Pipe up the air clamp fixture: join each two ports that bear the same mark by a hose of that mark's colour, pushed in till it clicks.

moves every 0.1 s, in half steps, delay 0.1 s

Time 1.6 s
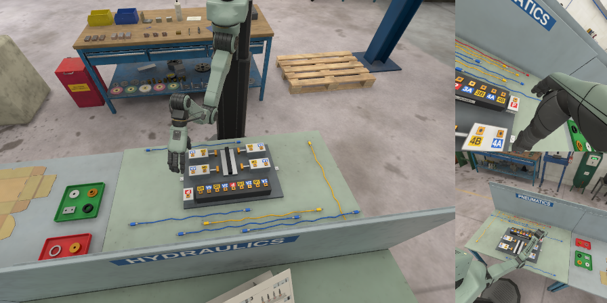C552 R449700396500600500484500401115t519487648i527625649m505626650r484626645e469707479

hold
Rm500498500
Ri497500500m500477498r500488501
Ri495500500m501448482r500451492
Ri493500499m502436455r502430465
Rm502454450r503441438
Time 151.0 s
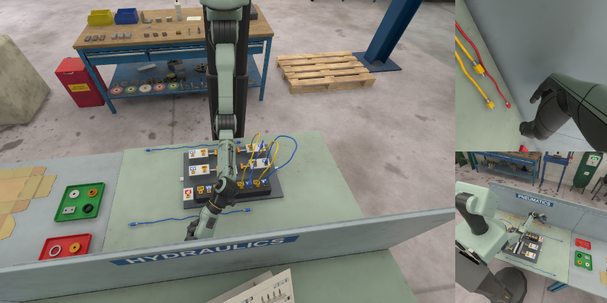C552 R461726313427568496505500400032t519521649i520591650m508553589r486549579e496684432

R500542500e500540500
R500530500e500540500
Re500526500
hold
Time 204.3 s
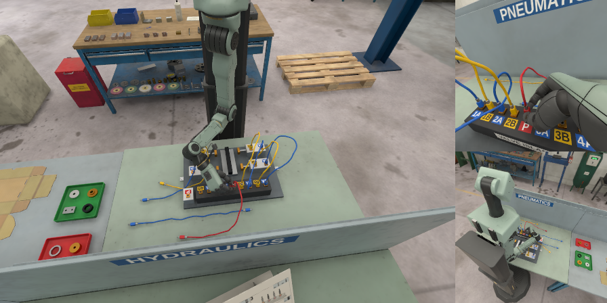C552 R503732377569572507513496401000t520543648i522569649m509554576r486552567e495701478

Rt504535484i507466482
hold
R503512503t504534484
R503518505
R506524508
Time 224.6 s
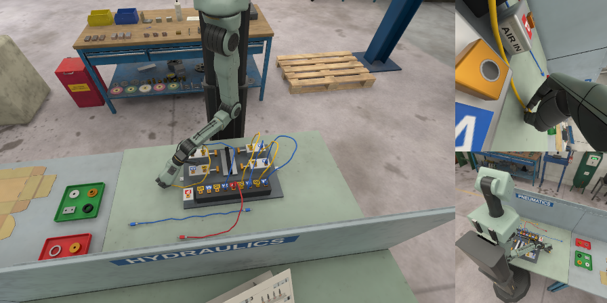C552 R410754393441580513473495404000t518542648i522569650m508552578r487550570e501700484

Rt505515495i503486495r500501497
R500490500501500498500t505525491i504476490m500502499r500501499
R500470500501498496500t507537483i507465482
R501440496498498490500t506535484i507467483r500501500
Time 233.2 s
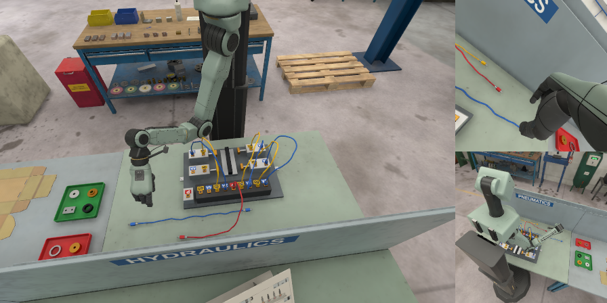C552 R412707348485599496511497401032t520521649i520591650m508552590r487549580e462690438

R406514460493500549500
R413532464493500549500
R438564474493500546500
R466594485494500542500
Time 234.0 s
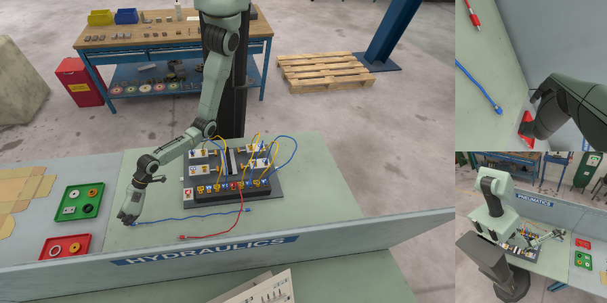C552 R387732338436576490512496401032t520521649i520592650m508552590r487549580e468693442

R502530501499498504500
R502512501
hold
R502502501
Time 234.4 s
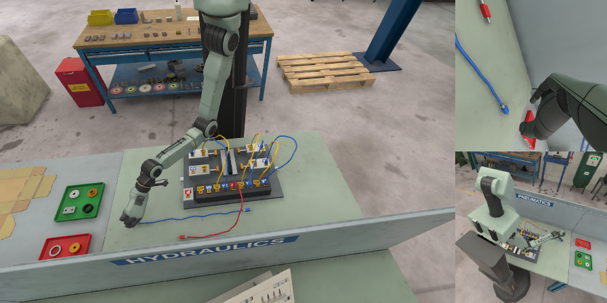C552 R387736338434574489513496401032t520521649i520592650m508552590r487549580e469694442

hold
R500502500
hold
R500512500t500503500i500497500
R500538500t500506500i500494500
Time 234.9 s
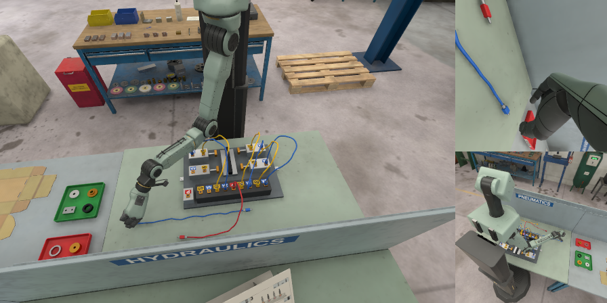C552 R387737338434574489513496401032t520521649i520591650m508552590r487549580e469694442

R497556500500498500500t500510500i500491500
R497558500t500511500i501490500
R497550500500498500500t500510500i501489500
R500540500t500510500i501489500
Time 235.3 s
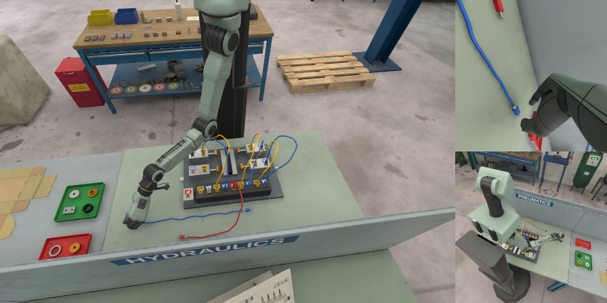C552 R386748338434575488514497401016t520532649i520581650m508552590r487549580e468693442

R500526500t500510500i501489500
R500516500t500508498i501491498m500500499r500500499
R500508500t500499500i500499500m499500500r500499500
Rt501511496i502488496m500500499r500500499
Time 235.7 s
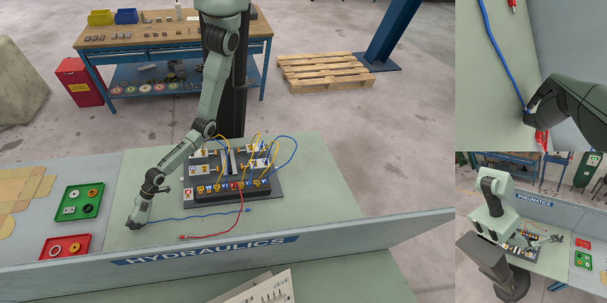C552 R386754338434574488514496401002t519541648i521571650m508553589r487549579e468693441

Rt503528489i505472488m500500496r500500497
Rt506544478i509458476
Rt507544477i509457474m500500496r500500496
Rt508542478m500500496r500500497
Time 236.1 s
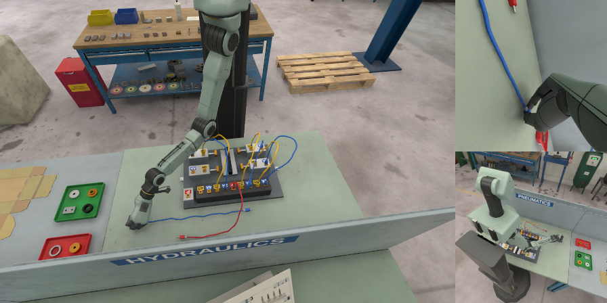C552 R386754338434575488514496401000t517544647i523569649m508553586r487549576e468693441

Rt509539480i508460477m500500496r500500497
Rt509536483i507462480m500500496r500501497
Rt509532486i507466483m500500496r500501497
Rt509529487i506469485r500501497
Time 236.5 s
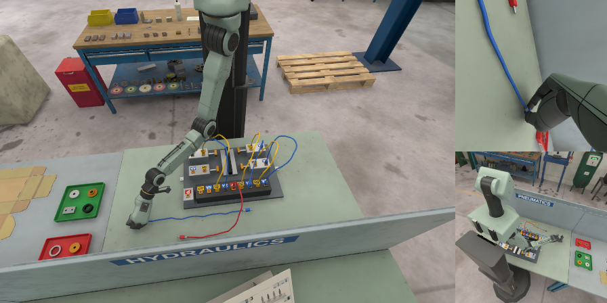C552 R386754338434575488514496401000t517544647i522569650m508553581r486549572e468693441

Rt508527489i505472487m500500497r500501497
R500492500t509532485i507466483m500501497r500501497
R500470500500502500500t508534484i507465482r500501498
R498444499500508500500t508535484m500501498r500501498
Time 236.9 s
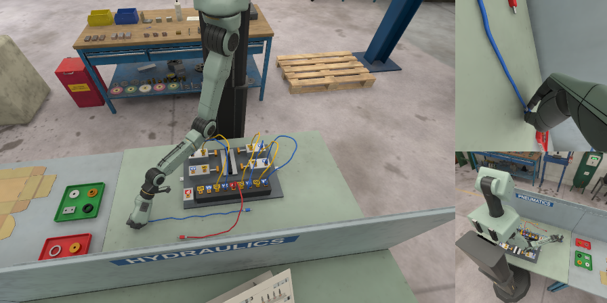C552 R386752338435575488514496401000t518543647i522569650m508554577r486551568e468693442

R494418501500518500500
R490400502501528498500
R485390503503538497500
R481384505501544496500
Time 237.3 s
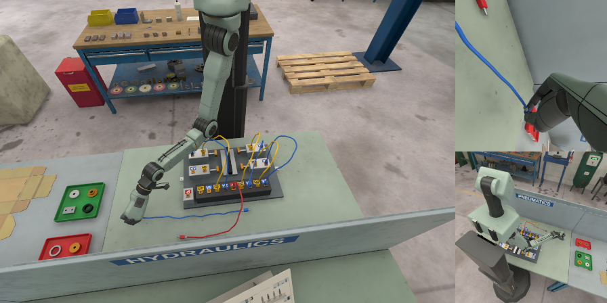C552 R385733339434575499498497400000t518544647i522569650m508554576r486551567e469693439

R479382506500546497500
R478382508501546498500
R476382506503544497500t509534484
R475382508503546497500
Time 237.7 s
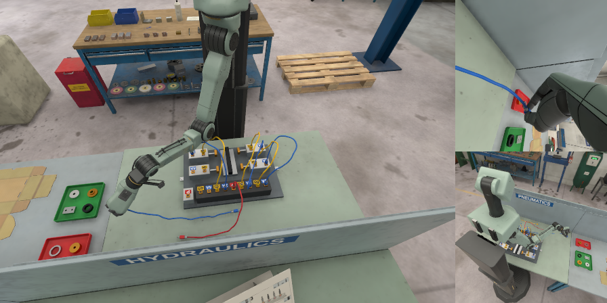C552 R381711341439577518468497405000t518544647i522569650m508554576r486551567e466689431

R475382508501546498500
R475384508501546498500
R474382509501546498500
R474382509501546498500
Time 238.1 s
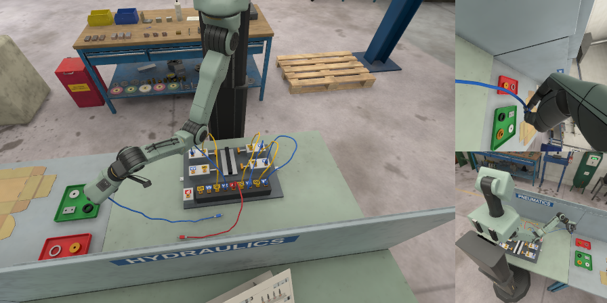C552 R375682345452578539435498424000t518544647i522569650m508554576r486551567e457673411

R474382509501544498500
R474382509500544500500
R473382511497542503500t510535484
R474382512496538505500
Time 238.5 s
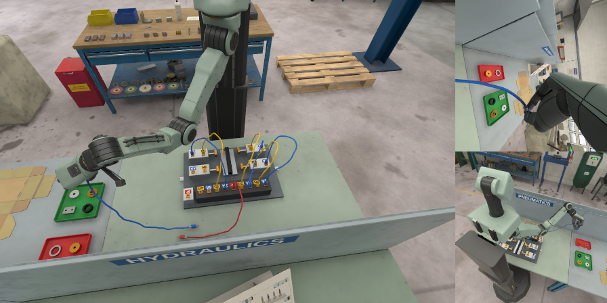C552 R370657348468579552413498450000t518544647i522569650m508554576r486551567e448653397

R476384514495534509500
R484398516490528512500
R501428521481518513500
R519474524475504511500
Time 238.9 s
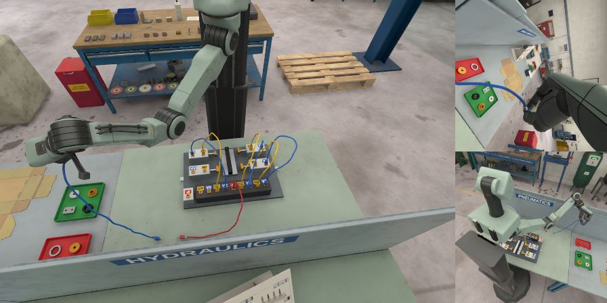C552 R366633351475581553404488473000t521543647i522569650m508554576r486551567e444639392

R533530520476490504500
R541566516478482498500
R546584517478478492500
R549594520476476488500
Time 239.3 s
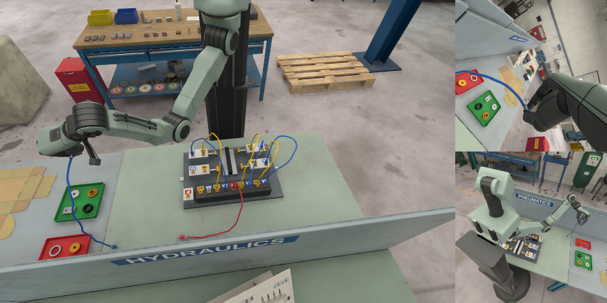C552 R374641354470589535407481468000t522543648i522569650m508554576r486551567e449658401

R550600521476476482500
R551602519475476477500
R551604519478476474500
R550604518480476471500
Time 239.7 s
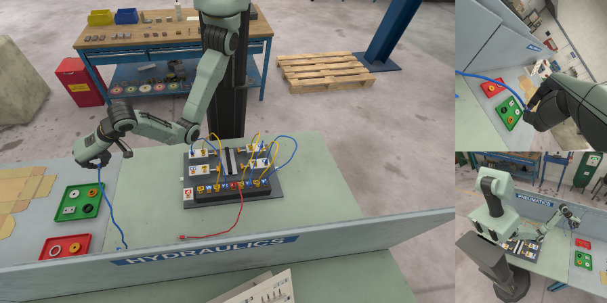C552 R384661357477596515411485456000t522543648i522569650m508554576r486551567e453673414

R550604518482474469500
R550604518482474469500
R551604517482474472500
R553604518481472473500
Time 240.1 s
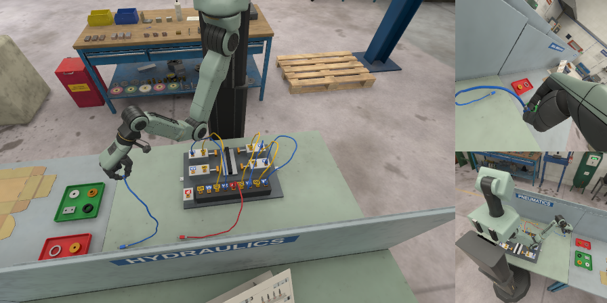C552 R397686361499600496421497439000t522543648i522569650m508554576r486551567e461689436

R563594518478472474500t506534484i507464481
R577578520476470472500
R593556520478470474500
R604536519481472473500
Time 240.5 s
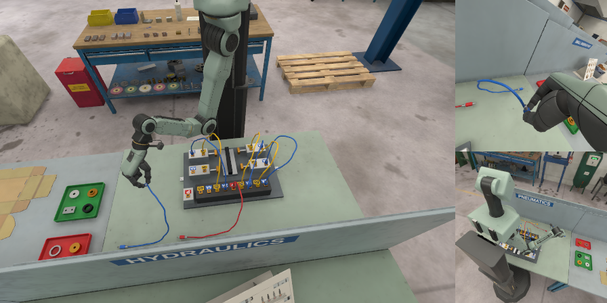C552 R414705365521596483436500423000t521543648i522569650m508554576r486551567e472697453

R610526518482474472500
R610524518483474470500
R610522518484472469500
R609522516486472470500
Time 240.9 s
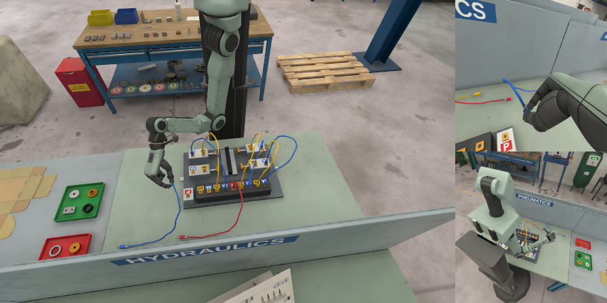C552 R439710369543587477453500412000t522543648i522569650m508554576r486551567e483700464

R609524516489472470500
R609526516490474468500
R596536513490476471500
R579548511492480475500
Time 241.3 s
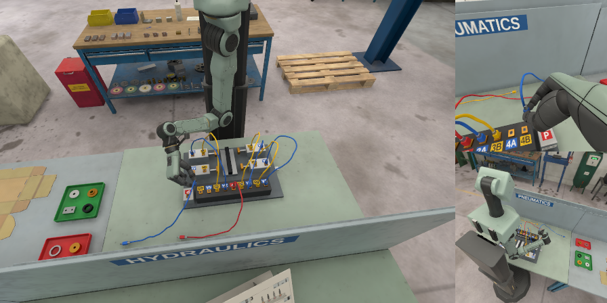C552 R464715372565573481472500404000t522543648i522569649m508554576r486551567e491701472

R552550507496488483500
R520548501t504534484
R503532500
hold
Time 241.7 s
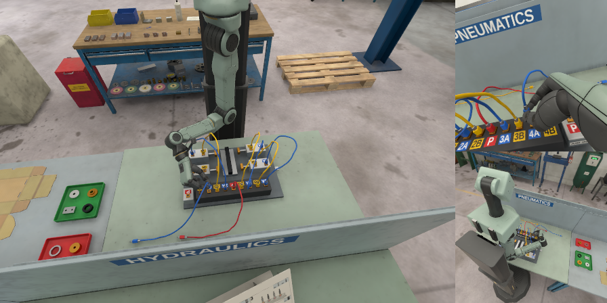C552 R473725374573566484479500402000t522543648i522569650m508554576r486551567e494701474

hold
hold
hold
hold
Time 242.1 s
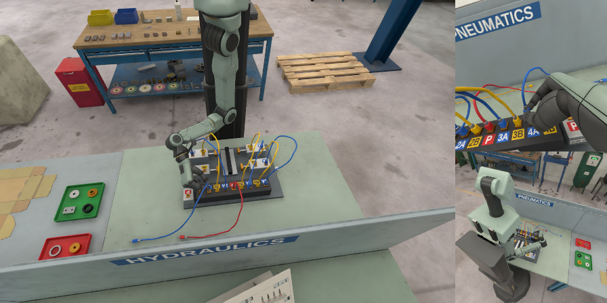C552 R473726374573566484479500402000t522543648i522569650m508554576r486551567e494701474

hold
R497506500497498503500
R497514500495498506500
R497516500493500505500
